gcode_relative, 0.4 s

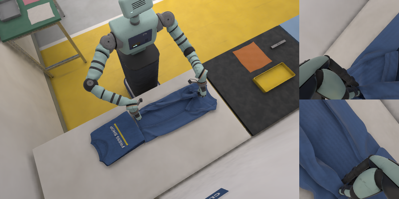R 520 -264 871, -37 0 -93, 93 0 -37, 1, tips 12 29 105, 18 42 105, 2 43 106. L 624 218 930, -6 1 -100, -100 4 6, 0, tips 13 -27 104, 18 -36 103, 4 -36 104. Base. Camera 867 -313 2051, -33 15 -93, 47 88 -3

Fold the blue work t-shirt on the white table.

T1 G91 G1 X8.1 Y0.4 Z-13.0 A0.2 B2.1 C-0.1 S0.0
T2 G91 G1 X30.2 Y0.1 Z-46.6 A-0.2 B-0.4 C1.9 S0.0
